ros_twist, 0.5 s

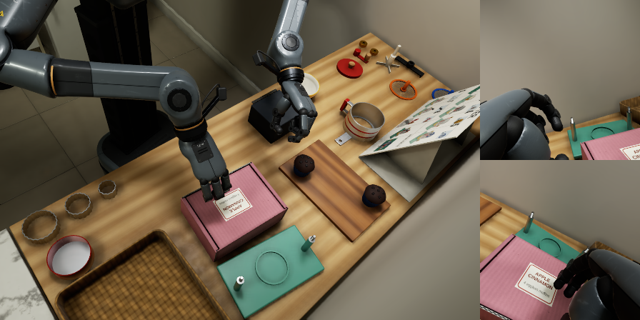R 589 -301 142, -3 14 -99, 92 -37 -8, 47, tips 17 16 123, 27 80 125, 6 79 125, -15 77 121. L 657 -118 179, 19 -58 -79, -92 18 -35, 16, tips 17 -24 107, 26 -69 109, 6 -44 75, -13 -41 67. Base. Camera 819 -636 819, -26 51 -82, 78 62 13

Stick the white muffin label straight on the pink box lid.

right_twist: {linear: {x: -0.073, y: -0.106, z: 0.054}, angular: {x: 0.14, y: -0.38, z: -0.18}}
right_gripper: {position: 0.045}
right_thumb: {thumb_x: 0.000, thumb_y: 0.000, thumb_z: 0.000}
right_index: {index_x: 0.000, index_y: 0.000, index_z: 0.000}
right_middle: {middle_x: 0.000, middle_y: 0.000, middle_z: 0.000}
right_ring: {ring_x: 0.000, ring_y: 0.000, ring_z: 0.000}
left_twist: {linear: {x: 0.000, y: 0.001, z: 0.001}, angular: {x: 0.00, y: 0.00, z: 0.00}}
left_gripper: {position: 0.016}
left_thumb: {thumb_x: 0.000, thumb_y: 0.000, thumb_z: 0.000}
left_index: {index_x: 0.000, index_y: 0.000, index_z: 0.000}
left_middle: {middle_x: 0.000, middle_y: 0.000, middle_z: 0.000}
left_ring: {ring_x: 0.000, ring_y: 0.000, ring_z: 0.000}
cmd_vel: {linear: {x: 0.000, y: 0.000}, angular: {z: -0.002}}
